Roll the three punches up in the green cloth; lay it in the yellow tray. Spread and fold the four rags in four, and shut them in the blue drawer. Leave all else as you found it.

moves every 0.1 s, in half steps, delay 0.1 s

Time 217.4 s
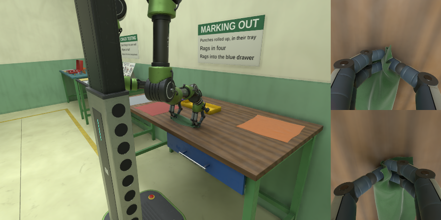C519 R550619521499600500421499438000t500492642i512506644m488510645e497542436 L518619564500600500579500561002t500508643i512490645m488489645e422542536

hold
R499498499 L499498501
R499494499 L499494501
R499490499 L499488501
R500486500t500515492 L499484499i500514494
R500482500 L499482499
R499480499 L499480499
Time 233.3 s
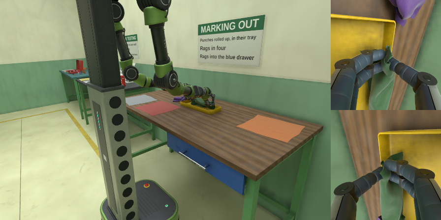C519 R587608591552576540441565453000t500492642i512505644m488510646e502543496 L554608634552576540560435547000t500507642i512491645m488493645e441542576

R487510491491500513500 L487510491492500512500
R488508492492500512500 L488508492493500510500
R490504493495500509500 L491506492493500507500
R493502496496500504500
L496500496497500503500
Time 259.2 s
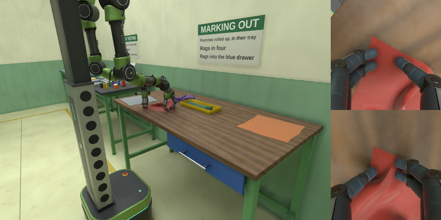C519 R506619599500600500413500450028t500477645i512522647m488522647e442535524 L458619620500600500512500599028t500523646i512478646m488478647e374535609

R499506499 L499506499
R499506499 L499506499
hold
hold
R499506499
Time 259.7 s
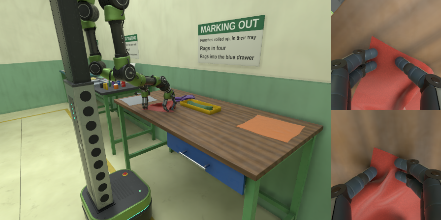C519 R507619599500600500413500450027t500477645i512522647m488522647e443535525 L458619620500600500512500599028t500523645i512478646m488478646e375535609

hold
Li500499500
hold
Rt500500501 Li500499501
hold
Rt500502500i500498500m500498500 Lt500498500i500501500m500501500
R499506499t500507498i500494499m500494499 L499504501t500492498i500505499m500506499
Rt500513495i500489497m500489497 L499504504t500486495i500510497m500511497
R500504500t500517493i500486495m500486495 Lt500480492i500516495m500516495
Rt500516493i500485495m500486495 L499502504t500483493i500515495m500515495
Rt500511496i500489497m500490497 L499500504
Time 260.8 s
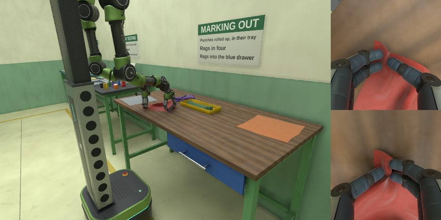C519 R507620599500600500413500450000t500494639i512509643m488509643e443535525 L458620621500600500512500599000t500505639i512492643m488492643e375535609

R500502500t500507498i500492498m500492498 L499502504t500494498i500507498m500507498
Rt500505499i500494499m500493499 Lt500496500i500505499m500505499
R500504500t500507498i500492498m500492498 L497502503t500494498i500507498m500507498
R500504500 L499504504t500493498
Rt500510495i500491496m500490496 L497504506t500491497i500510497m500510497
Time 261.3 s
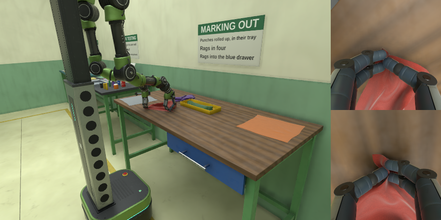C519 R507620599500600500413500450000t500495641i512507644m488508644e443535525 L458620621500600500512500599000t500504640i512492643m488492643e375535609

R503506500t500510495i500490496 L497504506t500491496
Rt500511495m500489496 L497506506t500491496i500511496m500511496
R503504500 L497506506t500490495m500512495
Li500511495
hold
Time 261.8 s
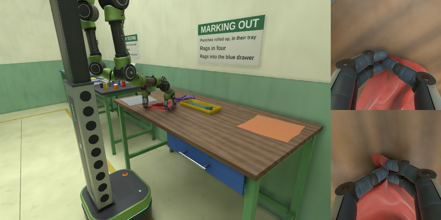C519 R507620599500600500413500450000t500495641i512507644m488508644e443535526 L459620622501600500512500599000t500503640i512493644m488493644e375535609

Ri500489496
R501502499 L496504502
hold
Rt500511494m500488495
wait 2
R500498500 L496500502
R500492500 L496494502
R500482500t500512494 L497484500
R497472500i500489495 L499474501
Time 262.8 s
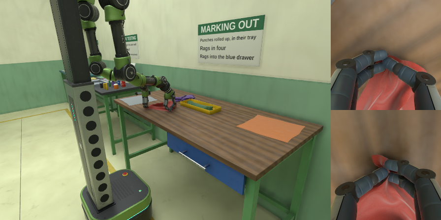C519 R507619599500600500413500450000t500495641i512506644m488508644e443535525 L459619623500600500512500599000t500503641i512494644m488494644e375535609

R496460502500502497500m500488495 L502462504
R496452504501504496500 L503454508501504499500
R500446508503508494500 L509448519503508497500
R503442514505512494500i500489495 L515444528505510494500t500489494
R506440517505514494500 L521442536505512494500
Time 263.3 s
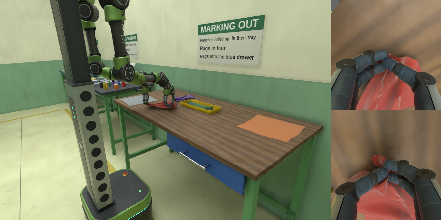C519 R507610601502600501412503453000t500495641i512506644m488507644e442535523 L460610625502600501515499599000t500503641i512494644m488494644e373535609

R508438518505516494500 L523440540507514493500t500489495
R508438518507516493500m500488495 L526438543507516493500
R506438520507516493500 L525436544507516493500
R506438520507516493500 L523436543507516493500i500511495m500511495
R506436520507516493500 L523436543507516493500t500489494
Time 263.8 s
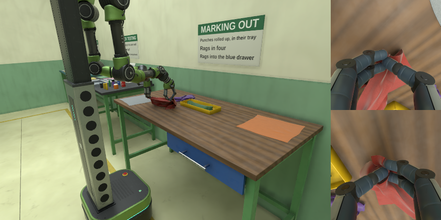C519 R509598605507600505407508463000t500495641i512506644m488507644e441535523 L465598634506600504525494597000t500503641i512494644m488494644e371535609

R508436521507516493500 L523438543508516494500
R508436521508516494500 L526438543510516493500i500512495m500512495
R511438521510516493500 L527438541508516491500
R512438519510514493500m500488495 L529438540508514488500
R515438519512512492500 L530438538508514488500
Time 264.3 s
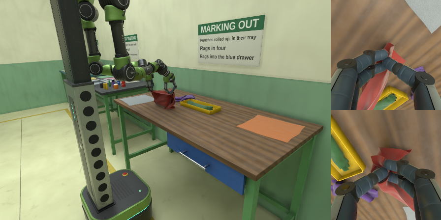C519 R511586609512599510404515474000t500495641i512506644m488507644e442535525 L471586642512599508535488593000t500502641i512494644m488497644e372535609

R516438521514510491500i500489495 L531438537509512487500t500489494
R516438521515510492500 L534436537509512487500
R518438522515510492500 L534438537508512486500
R519438520515510492500 L534438537508512486500
R519438520515510492500t500513494 L533438535508512486500
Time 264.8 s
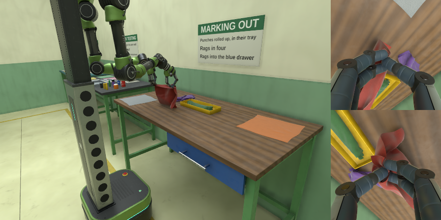C519 R515573614518596519404522483000t500495641i512506644m488507644e444535527 L478574650522597512541479589000t500502641i512494644m488497644e374535609

R519438520515510492500 L533438535511512485500i500512494
R519438520515508492500 L534438537511512485500
R518438522515508492500i500488494m500487494 L534438537511512485500
R519438520515508492500t500513493 L534438537511512485500
R518440522515508492500 L531440534509512487500
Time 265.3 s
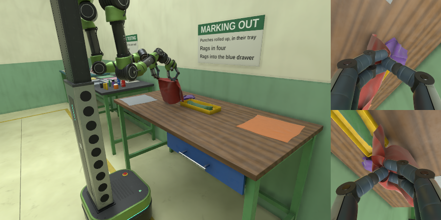C519 R519561618525593527404528491000t500495642i512506645m488507645e445535530 L485562658532593517546469583000t500502640i512494644m488497644e378535611

R518442519515508492500 L530442533509512487500
R513454515513506495500 L524454527508510488500
R509464511510504495500 L518466519507508493500
L509478511
R501488501 L504488504
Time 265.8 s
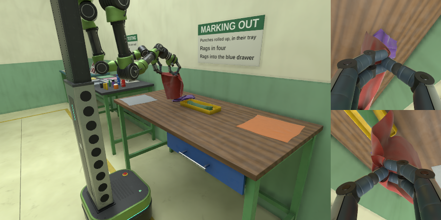C519 R522553622529590534405532497000t500495642i512506645m488507645e447534532 L490553663539590519549462578000t500502640i512494644m488497644e381535612

hold
hold
hold
hold
hold
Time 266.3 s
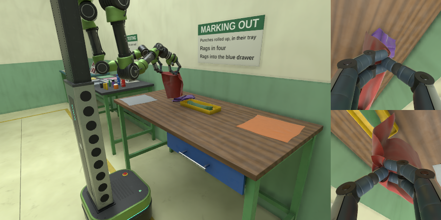C519 R522552622529589534405532498000t500495642i512506645m488507645e447534532 L490552663539590519549462578000t500502640i512494644m488497644e381535612

hold
hold
hold
hold
hold
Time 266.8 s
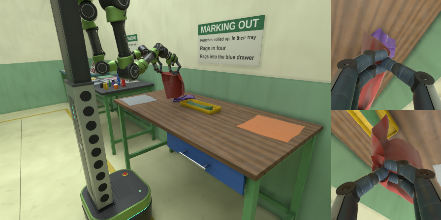C519 R522552622529589534405532498000t500495642i512506645m488507645e447534532 L490553663539590519549462578000t500502640i512494644m488497644e381535612

hold
hold
hold
hold
hold
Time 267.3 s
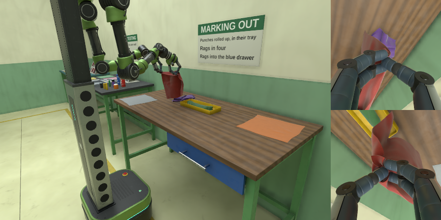C519 R522552622529589534405532498000t500495642i512506645m488507645e447534532 L490553663539590519549462578000t500502640i512494644m488497644e381535612

hold
hold
hold
hold
hold
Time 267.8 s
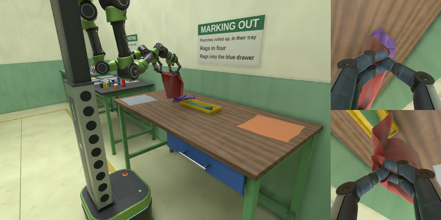C519 R522552622529589534405532498000t500495642i512506645m488507645e447534532 L490553663539590519549462578000t500502640i512494644m488497644e381535612

hold
hold
hold
hold
hold
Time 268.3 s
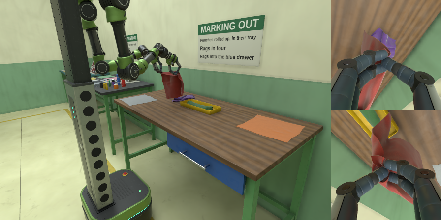C519 R522552622529589534405532498000t500495642i512506645m488507645e447534532 L490553663539590519549462578000t500502640i512494644m488497644e381535612

hold
hold
hold
hold
hold
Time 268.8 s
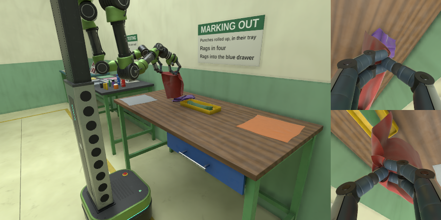C519 R522552622529589534405532498000t500495642i512506645m488507645e447534532 L490553663539590519549462578000t500502640i512494644m488497644e381535612

hold
hold
hold
hold
hold
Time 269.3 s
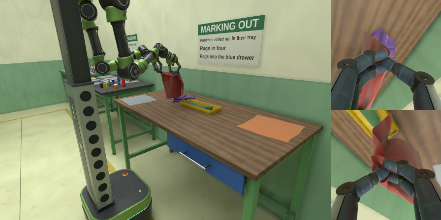C519 R522552622529589534405532498000t500495642i512506645m488507645e447534532 L490553663539590519549462578000t500502640i512494644m488497644e381535612

hold
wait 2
R493506496 L494504495
R487514491497502500500 L487512491501498501500
R475526483496502499500 L477524481503498503500
R468536476494504500500 L468534473504498504500
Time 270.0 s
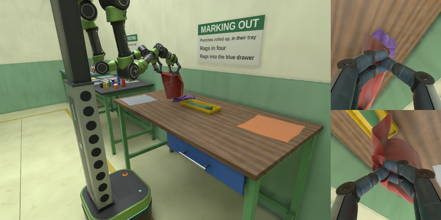C519 R521553621529590533405532498000t500495642i512506645m488507645e446534531 L489554663539590520549462578000t500502640i512494644m488497644e380535611

R458544469494502500500 L459542468504498504500
R453548465493502502500 L453546465502498504500
R450548462494500503500 L450548462497498506500
R450550462495500506500 L450550462496500507500
R450550462496500507500 L450550462496500507500
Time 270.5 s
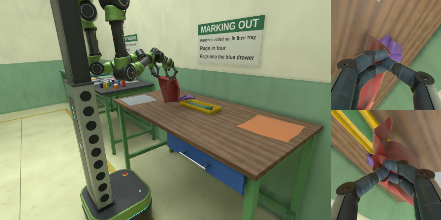C519 R513562615529591529405531498000t500495642i512506645m488507645e441535522 L481562656536591521549462578000t500502640i512494644m488497644e370535608

R450550462495500509500 L450552462495500509500
R450550462493500507500 L450552462493500507500
R450550462493500507500 L450550462493500507500
R450550462493500507500 L450552462493500507500
R450550462495500509500 L450550462495500509500
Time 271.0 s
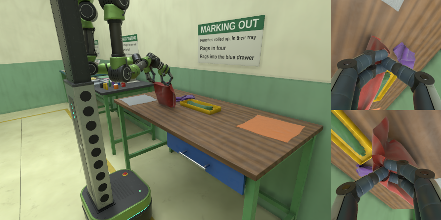C519 R504573608524594525404526497000t500495642i512506645m488507645e437535514 L472573649531593517551468580000t500502640i512494644m488497644e361534606

R450552462495500509500 L452552464495500509500
R452552464493500510500 L452552464493500510500
R453556465493500510500 L453554465492500509500
R455556467493500510500 L455556467491500510500
R456558468492500512500 L456558468491500510500
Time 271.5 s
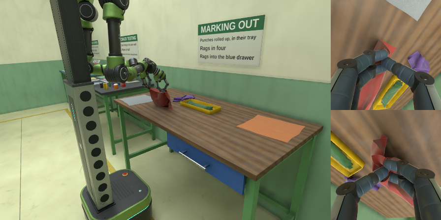C519 R494583601519596521402520496000t500495642i512506645m488507645e435534507 L463583642525596513553475581000t500502640i512494644m488497644e353533606

R458558469492500512500 L456560468492500512500
R458558466491500510500 L456558468492500512500
R458558466491500510500 L459558468492500512500
R458558466492500512500 L458558466492500512500
R458558469491500513500 L456560468491500513500
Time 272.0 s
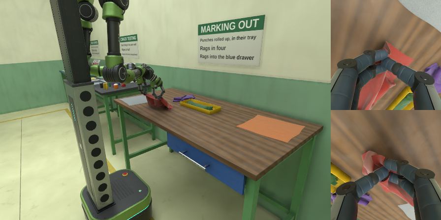C519 R486595594512598516401513495000t500495642i512506645m488507645e434533503 L454595635518598508555484582000t500502640i512494644m488497644e349532606

R456558468489500515500 L456558468488500513500
R456558468488500516500 L458558469486500515500
R458556466488500516500 L459554468488500516500
R460552469488500516500 L460552469489500515500
R468542476491500513500 L468542476491500513500
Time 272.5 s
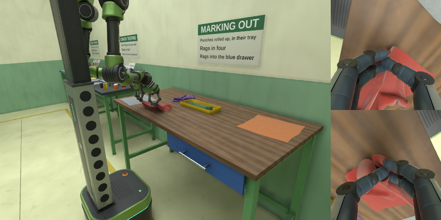C519 R478607588502600508400502494000t500495642i512506644m488507645e434533502 L446607629508600500556495583000t500502640i512494644m488497644e348532607

R475530483493500510500 L475532483
R485516489 L484518488495500506500
R491508495
hold
hold
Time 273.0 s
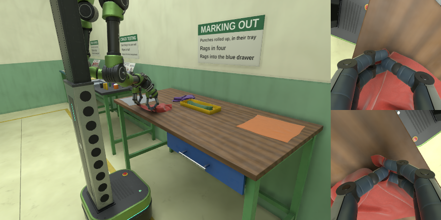C519 R474612585496600504400497494000t500495642i512506644m488507645e435533501 L442612626503600496556502583000t500502640i512494644m488497644e348532607

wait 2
R500504500499500499500 L501504501503500500500
R503510500 L501510501
R503516500497500497500 L503516503504500501500
R504520501496500496500 L504520504504500504500
R504522501496500496500 L506520503504500504500
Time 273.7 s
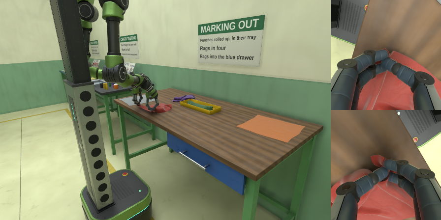C519 R474614585497600503400497494000t500495642i512506644m488507645e435533503 L442614626503600497556501583000t500502640i512494644m488497644e349532608

R504522501496500496500 L506520503504500504500
R504520501496500496500 L503520503
R504516501 L503518503504500501500
R503512500
hold
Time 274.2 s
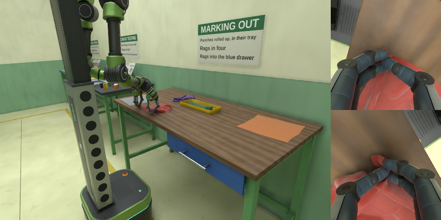C519 R475618585500600500400500494000t500495642i512506644m488507645e436533506 L443618627501600500556500583000t500502640i512494644m488497644e352533608

L500502500501500501500
hold
hold
hold
hold
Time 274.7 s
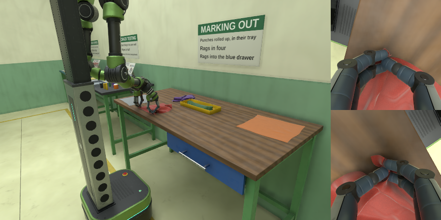C519 R475618585500600500400500494000t500495642i512506644m488507645e436533506 L444618627500600500556500583000t500502640i512494644m488497644e353533608

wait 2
R499500499
R499502499
Li500512495
Rt500508497i500493497m500491497 Lt500495498i500507497m500505498
R499498499t500497501i500502500m500501500 L497500497t500505502i500498500m500496501
Rt500489504i500508502m500507502 Lt500513505i500491502m500489503
Rt500488504i500509502m500508502 L496500496t500513505i500491502
Rt500488503i500510502m500509502 Lt500516504i500490502m500490502
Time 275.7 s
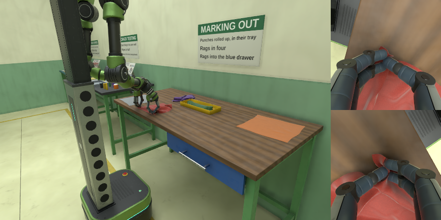C519 R475619585500600500400500494003t500490644i512510645m488510646e436533506 L443618627500600500556500583001t500509644i512490645m488491645e353533608

R497498500t500494501i500506501 L497498494t500507501i500495501
Rt500496500i500504500m500504500 Lt500505500i500495500m500495500
Rt500497500i500503500m500503500 L497500494i500496500m500496500
Ri500503500m500503500 Lt500502500m500496500
Rt500497500i500504500m500504500 L496500496t500503500i500496500m500496500
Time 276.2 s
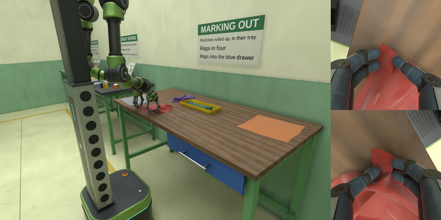C519 R475618585500600500400500494021t500480646i512518647m488518647e436533506 L443618626500600500556500583021t500520646i512481647m488482647e352533609

hold
R497500497t500497500i500503500m500503500 L497498497t500503500i500496500m500497500
Rt500497500m500503500 L497498497
R496500499t500497500i500503500m500503500 L497500494t500504500i500497500m500496500
Rt500497500 Lt500503500m500497500
